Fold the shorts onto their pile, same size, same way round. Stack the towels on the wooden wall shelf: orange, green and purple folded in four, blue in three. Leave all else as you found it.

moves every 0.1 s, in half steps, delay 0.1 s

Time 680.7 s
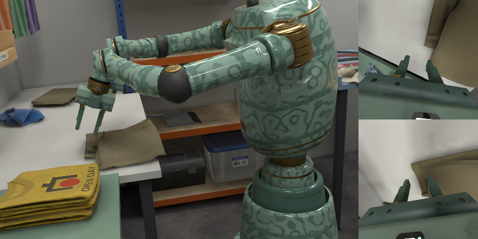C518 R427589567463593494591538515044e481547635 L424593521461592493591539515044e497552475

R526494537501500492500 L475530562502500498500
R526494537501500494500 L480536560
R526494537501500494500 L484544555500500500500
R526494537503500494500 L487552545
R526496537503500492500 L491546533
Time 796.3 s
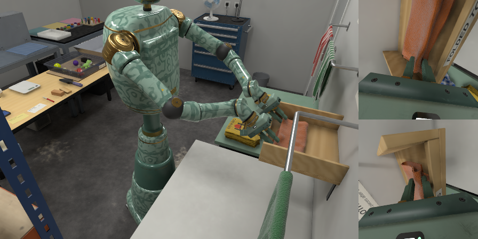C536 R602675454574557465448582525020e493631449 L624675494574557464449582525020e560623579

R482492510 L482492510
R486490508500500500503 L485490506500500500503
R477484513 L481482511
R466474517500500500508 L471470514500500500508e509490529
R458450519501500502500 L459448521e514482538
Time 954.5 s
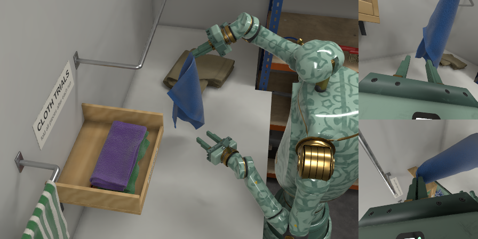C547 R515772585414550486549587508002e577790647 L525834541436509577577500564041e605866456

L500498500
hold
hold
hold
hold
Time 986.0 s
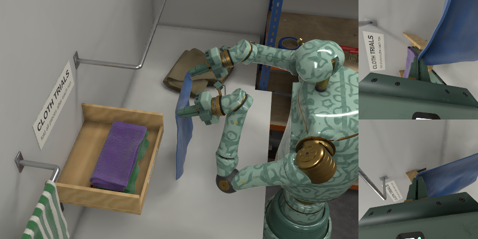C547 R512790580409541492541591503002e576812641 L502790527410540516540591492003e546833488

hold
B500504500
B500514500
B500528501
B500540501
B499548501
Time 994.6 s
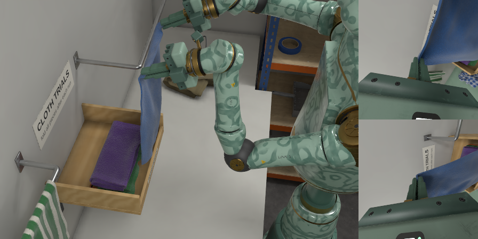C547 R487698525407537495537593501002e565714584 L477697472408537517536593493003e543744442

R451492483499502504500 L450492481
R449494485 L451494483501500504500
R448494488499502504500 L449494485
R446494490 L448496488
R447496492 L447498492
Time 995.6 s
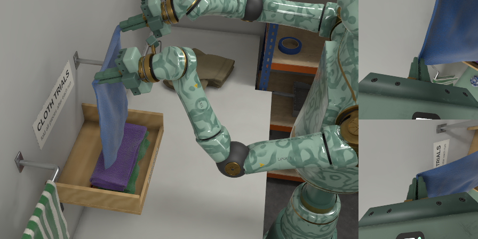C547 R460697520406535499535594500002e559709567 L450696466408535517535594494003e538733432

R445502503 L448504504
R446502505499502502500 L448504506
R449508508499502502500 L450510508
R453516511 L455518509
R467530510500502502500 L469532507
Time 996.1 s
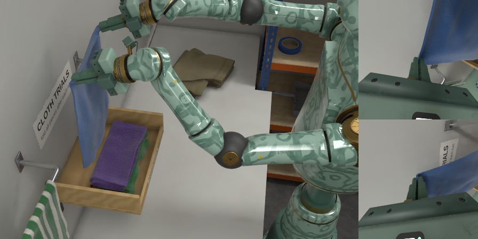C547 R445699521406534500534594500002e556705555 L436697467408535517535594494003e536724432

R481542507 L481542507
R491542504 L493542504
R498530500 L499530502
R502516500 L502516500
hold
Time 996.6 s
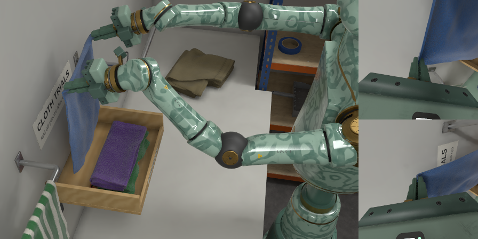C547 R440708522406534501534594500002e556707551 L430707468408535517535594494003e536726432

hold
hold
hold
hold
R502496501
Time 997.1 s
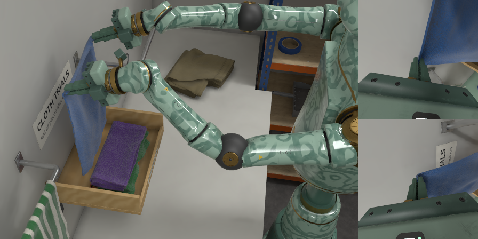C547 R440709522406534501534594500002e556708552 L430707468408535517534594494003e536727432

hold
R502496501
hold
hold
hold
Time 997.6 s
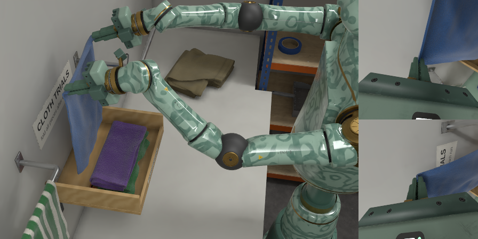C547 R440708522406534501534594500002e556708552 L430707468408535517534594494003e536727432

hold
hold
hold
hold
hold
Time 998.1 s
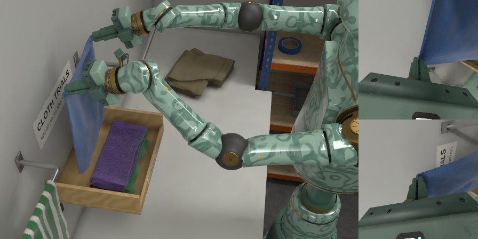C547 R440708522406534501534594500002e556708552 L430707468408535517534594494003e536727432

hold
hold
hold
hold
hold
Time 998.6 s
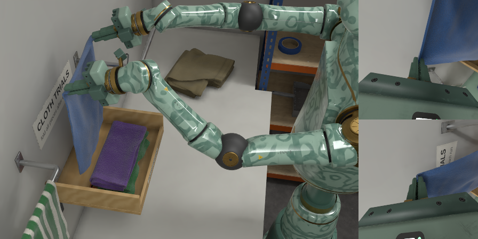C547 R440708522406534501534594500002e556708552 L430707468408535517534594494003e536727432

hold
hold
hold
hold
hold
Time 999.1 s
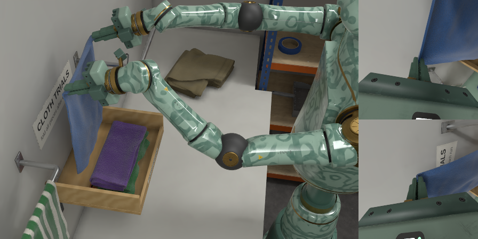C547 R440708522406534501534594500002e556708552 L430707468408535517534594494003e536727432

hold
hold
hold
hold
hold
hold
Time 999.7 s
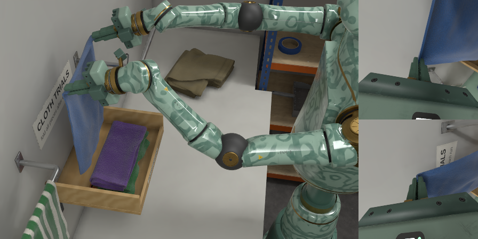C547 R440708522406534501534594500002e556708552 L430707468408535517534594494003e536727432

hold
hold
hold
hold
hold
hold
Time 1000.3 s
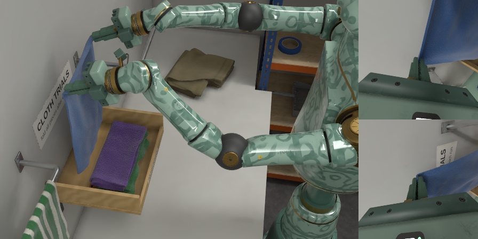C547 R440708522406534501534594500002e556708552 L430707468408535517534594494003e536727432

hold
hold
hold
hold
hold
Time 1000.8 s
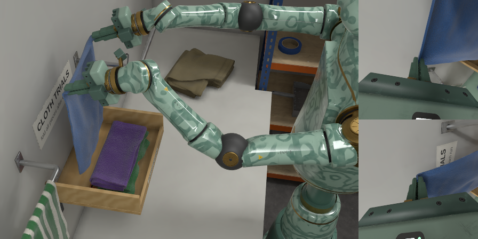C547 R440708522406534501534594500002e556708552 L430707468408535517534594494003e536727432

hold
hold
hold
hold
hold
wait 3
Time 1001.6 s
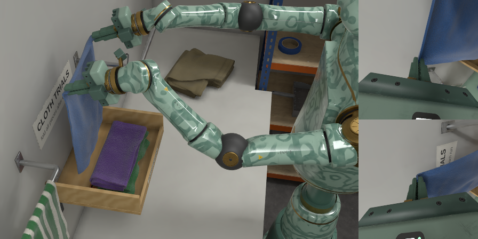C547 R440708522406534501534594500002e556708552 L430707468408535517534594494003e536727432

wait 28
R502500500 L504498499
R504502499 L506498501500500502500
R506506499 L508498500
R508508500 L508500498
R510508500500500500500 L508500498
R510508498 L508500500
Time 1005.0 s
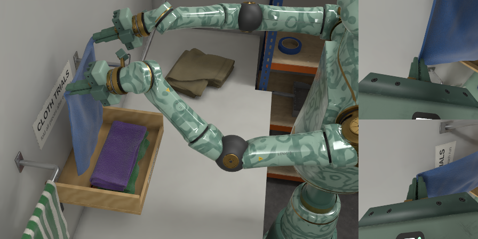C547 R441710522406534501534594500002e556709553 L431707468408534517534594494003e536728432

R510508498 L510498500
R508508498 L510498500
R508506498 L508498500
R506504499 L506498501500500502500
hold
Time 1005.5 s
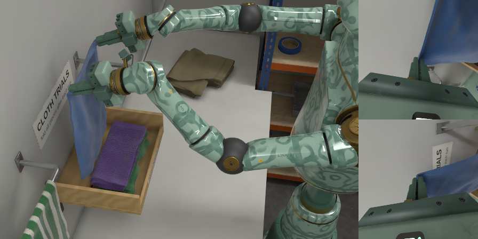C547 R443712521406534501534594500002e556712556 L433707468408534517534594494003e537730431

R502500500 L502500500
hold
hold
hold
hold
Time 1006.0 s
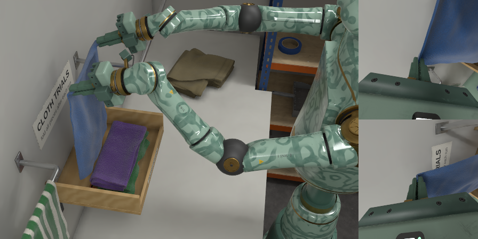C547 R443712521406534501534594500002e556712556 L433707468407534517533594494003e537731431

hold
hold
hold
hold
hold
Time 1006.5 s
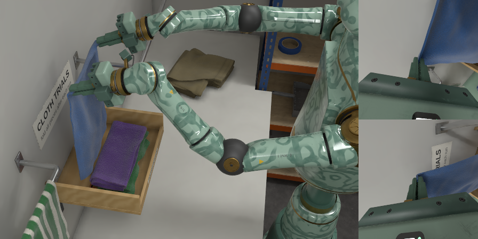C547 R443712521406534501534594500002e556712556 L433707468407534517533594494003e537731431

hold
hold
hold
hold
hold
hold
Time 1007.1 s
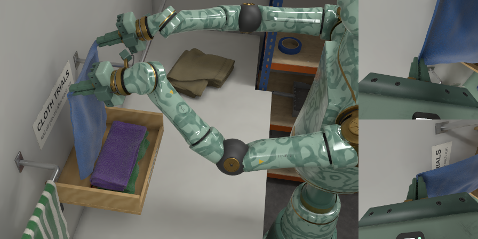C547 R443712521406534501534594500002e556712556 L433707468407534517533594494003e537731431

R508498498500500500500 L510498500
R516500498 L516498498
R526500496e502504524 L523498494498502500500
R530500495500500500500e504508526 L529498493
R533502492e506514525 L534500494500500498500
R534504494 L532500494
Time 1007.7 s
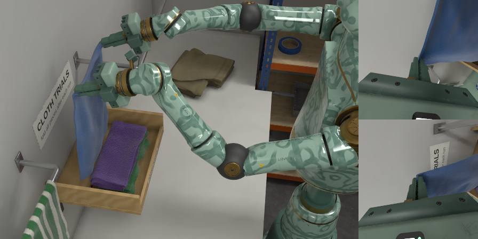C547 R447712521406534501534594500002e557714560 L438708467407534517533594493003e538734429

R532512494500500498500 L530510495
R528516495 L527514493
R523520494 L523520494500500498500
R521522495 L522522497
R521524495500500498500 L520524497
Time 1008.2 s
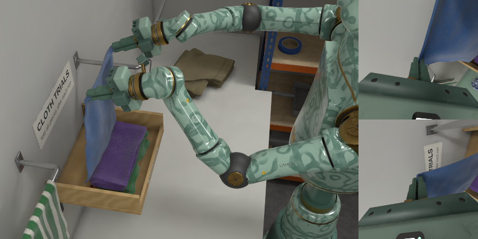C547 R455716519406535501535594500002e558718565 L445710466408535517534594493003e540741427

R520526497 L520524497
R520524497 L521524495
R522524497 L521522495500500498500
R523524494 L521524495
R523522494500500498500 L522522497
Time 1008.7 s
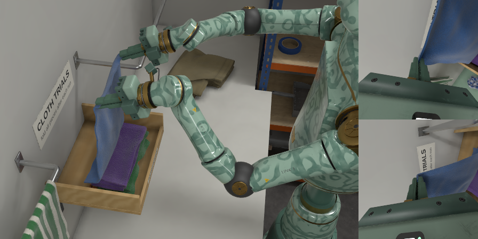C547 R460722518407536501536593500002e560724568 L450717465408536517535593493003e543747425

R522524497 L524522496
R522522497 L524522496
R524524496500502500500 L521522495
R524522496 L521522495500500498500
R521524495 L521524495
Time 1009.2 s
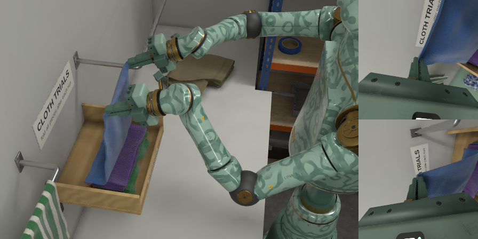C547 R466729517407536501536593499002e562730571 L456724463408536517535593493003e548755422

R521524495500500498500 L522522497
R522524497 L522522497
R522522497 L522522497
R522522497500502500500 L522524497
R521524495 L522524497
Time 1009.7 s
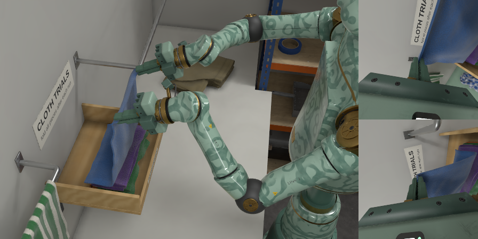C547 R471734516407537501537593499002e564734572 L461729463409537517536593493003e552760421

R518518496 L518518496
R514514497 L512512497
L508506498500500498500
hold
hold
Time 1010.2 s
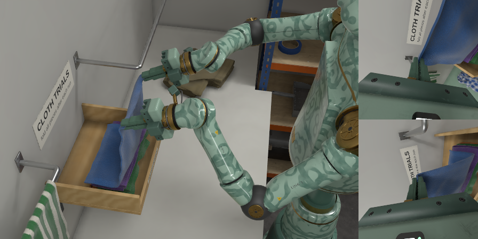C547 R475739516407537502537593499002e566738573 L465734462409537517537593493003e555763419

hold
hold
hold
hold
hold
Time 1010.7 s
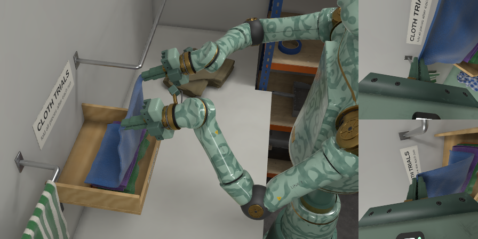C547 R475739516407537502537593499002e566738573 L465734462409538517537593493003e555763419

hold
hold
hold
hold
hold
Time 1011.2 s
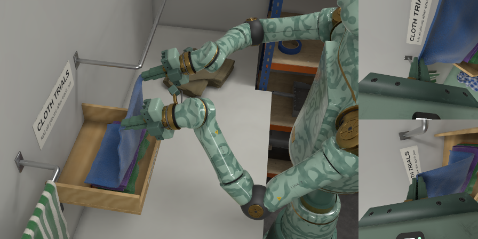C547 R475739516407537502537593499002e565737573 L465734462409538517537593493003e555763419

hold
R501500498 L500504498
R499500496500502500500e495492495 L499510494
R496502493 L496518493
R493504489500502500500 L494522491499498502500
R492508492500504500500 L490524492
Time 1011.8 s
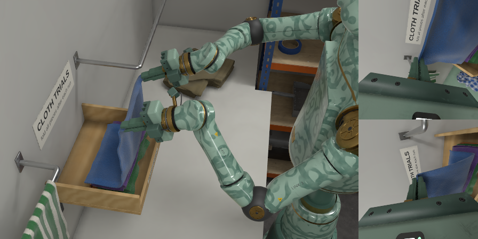C547 R474739515407537503537593499002e565736572 L464736461409538517537593493003e556764418

R488512495 L486522495500500500500
R485514499500504500500 L483518498
R482516502 L482516500
R482518500498502500500 L482514502
R480518503498502500500 L482514502
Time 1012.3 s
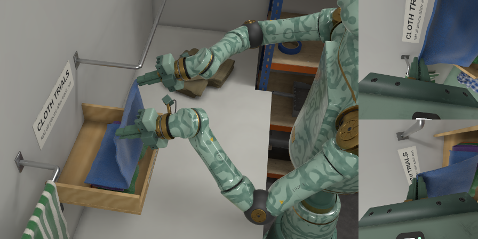C547 R470743514408538506538593498002e564737568 L460742460409537516537593493003e557764416

R482518502500502500500 L482516502
R482516504500502500500 L482516502
R482516504500504500500 L482516502
R481518505 L482518502
R481518505 L482518502
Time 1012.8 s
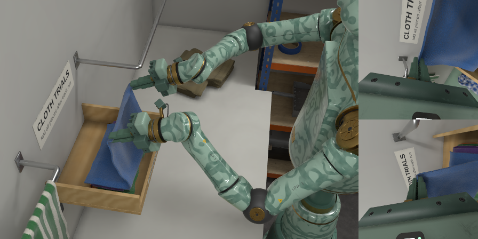C547 R465748514408538508538592497002e563737565 L455746461409537516537593493003e556763416

R482518502 L482518504
R482518502498502500500 L482518504
R482518504 L482518504
R482518504500502500500 L482518502
R482516504500502502500 L482518502
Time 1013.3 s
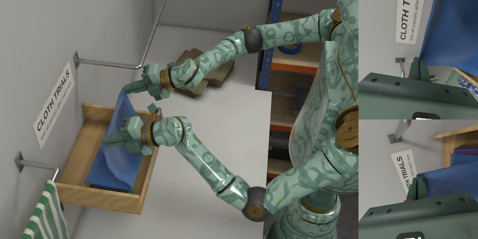C547 R460753515408538509538592496002e562738562 L450751462409537516537593493003e555762417

R486514503 L486514503
R491510504500502500500 L490510502
R497504503
R500500500
hold
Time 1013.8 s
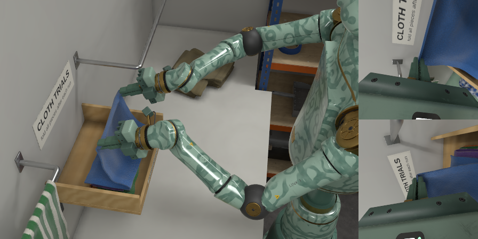C547 R456756516408538510538593496002e562737559 L446755462409537516537593493003e554762418

hold
hold
hold
hold
R502500500
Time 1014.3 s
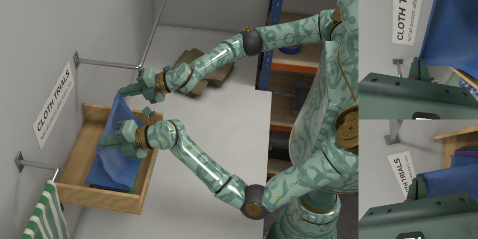C547 R456756516408538510538593496002e562738559 L446755462409537516537593493003e554762418

hold
hold
hold
hold
hold
hold
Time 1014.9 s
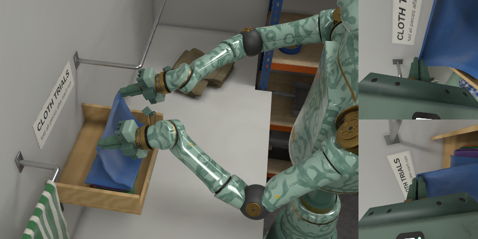C547 R456757516408538510538593496002e562738559 L446755462409537516537593493003e554762418

hold
R496500501498502500500 L498500500
R492500502 L492502502
R486502503500504500500 L486502503
R483502506500504500500 L484502504
R481502505499504502500 L482504504
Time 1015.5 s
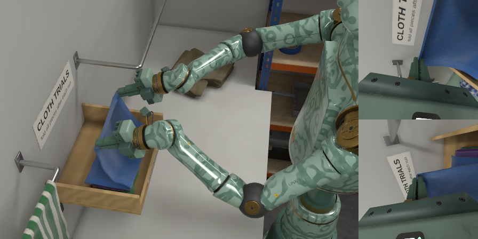C547 R454757516408538512538592495002e561737556 L444755463409537516537593493003e552760419

R481502505499504502500 L482504504
R481504505500504500500 L482502504
R482502504500504500500 L482502504
R486502503 L486502503
R490502502498502500500 L490502502
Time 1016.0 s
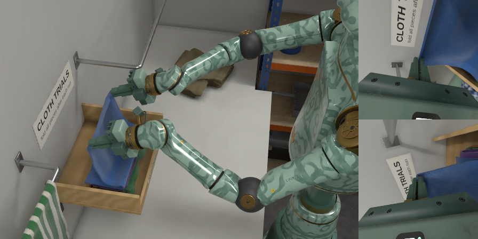C547 R449758517408538514537593494002e560735551 L439756464409537516537593493003e550758421

R496500501498502500500
L500498500
hold
hold
R500498502
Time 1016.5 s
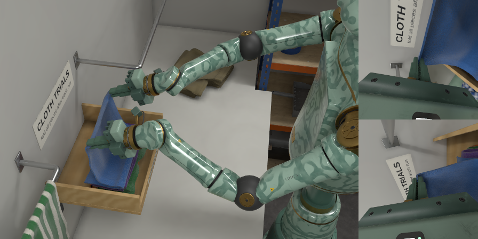C547 R448759517409538515537593493002e559734549 L438757464409537516537593493003e549757422

hold
hold
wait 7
R500504500 L498504500
R496510501500502500500 L496510501
R494518501 L496518499502500500500
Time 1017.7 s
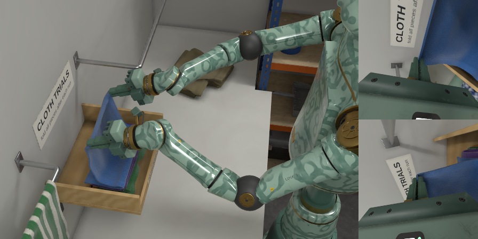C547 R448759518409538515537593493002e559734549 L438757464409537516537593493003e549757422

R494524501500502500500 L496524499
R498528500 L500528498
R504528501 L504528499500500498500
R510526500499500496500 L510526500499500496500
R514524499 L516524498499500496500
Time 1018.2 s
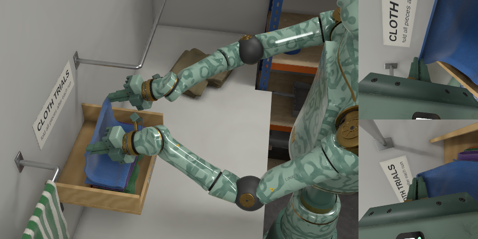C547 R447765518409538516537593493002e560735545 L437763464409538517537593494003e550758422

R516522498499498496500 L519524495499500496500
R518522498499494496500 L519524495499500496500
R520522497501494494500e504508526 L520524497499500494500
R520522497501494494500 L520522497
R520522497499492494500 L519522495499500496500
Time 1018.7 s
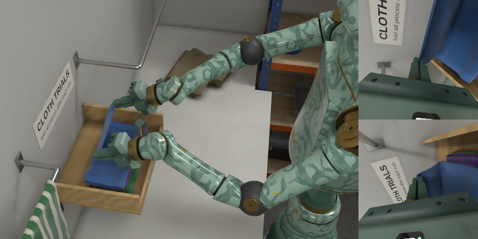C547 R451772517410542513541591494002e561739549 L441770463411542517541591493003e553761421

R522522497499492494500 L521520495499500496500
R522520497499492496500 L522520497499500494500
R522520497499492496500 L522522497499500494500
R519520495499492494500 L520522497499500494500
R520522497500494492500 L520524497499500494500
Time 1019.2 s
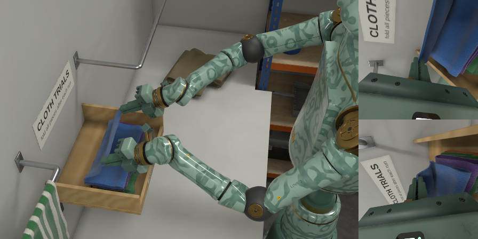C547 R456777516411545506545589497002e563742556 L447776462413546516545589492003e557765418

R520522497501494494500 L519522495499500494500
R520522497499494494500 L519522495499500494500
R520522497499494494500 L520522497499500494500
R520522497501492494500 L520524497501500494500
R518524498500492492500 L518526498501500494500
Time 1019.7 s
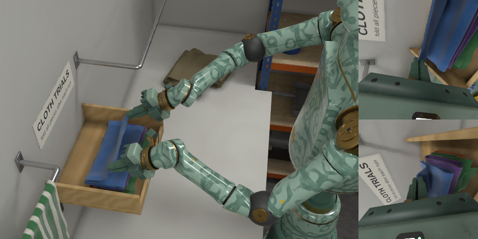C547 R461783515413550501550587499002e565745560 L451782461415550516549586491003e560768417

R518524496500492492500 L518526496498500492500e513510503
R516524496500492492500 L516526496498500492500
R516524498500494492500 L516524498498500492500
R514518499501494494500 L514520499499500494500
R510512498501496494500 L510514500499500496500
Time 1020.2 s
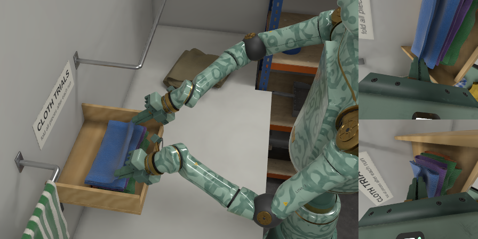C547 R465789515417555495555583503002e566746563 L456789460418556515555583490003e563770417

R506506499 L506508499
R502502500 L502504500
hold
hold
hold
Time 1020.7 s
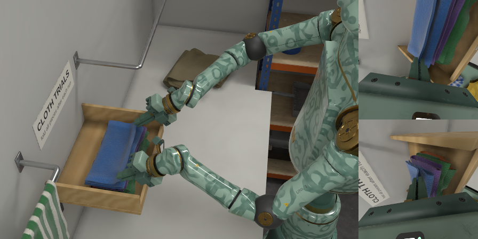C547 R466791514418557494557582504002e566746563 L457791460419557515556582490003e563771417

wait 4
R502502500 L502500500
R504504499500498500500 L504502501
R506506499 L508506500
R508508500 L510506500
R506508501 L508506498
R504506501 L506504499
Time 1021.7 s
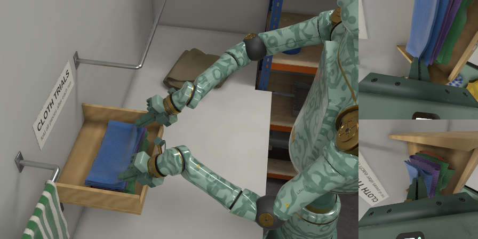C547 R467792514418557493557582505002e567747564 L458792460419557515556582490003e565771416

hold
R502502500
hold
hold
R500496500500500500513 L500496498500500500513
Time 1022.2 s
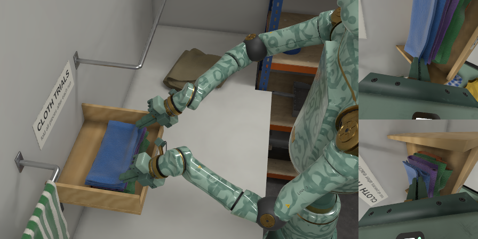C547 R467794514418557493557582505002e567747564 L459793460419557515556582490003e565772416

R500492500500500500518 L498494499498500500517
R498490500 L498490499
R500490502 L500490500
R504492501 L504492501
R510496500 L510496500
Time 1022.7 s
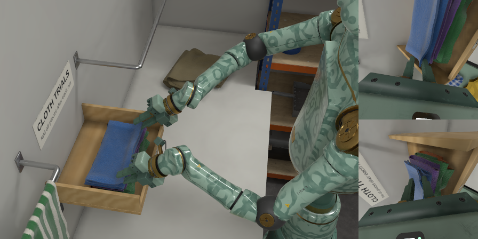C547 R467792514418557493557582505020e567747565 L458791460419557514556582489020e565771416

R516498500 L516498496
R521498501 L519498495
R521498501 L520498497
R521496501 L520496497
R521496501 L519496495
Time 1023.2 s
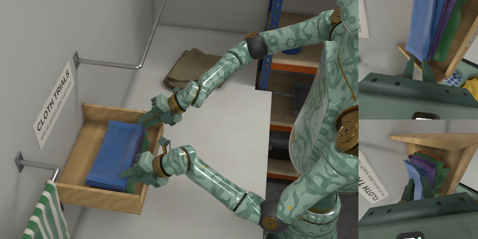C547 R471791514418557493557582505020e569748567 L462791459419557515556582489020e567773414

R519494502 L519494495
R515496503 L516494498
R513496501 L512496499
hold
L502498500
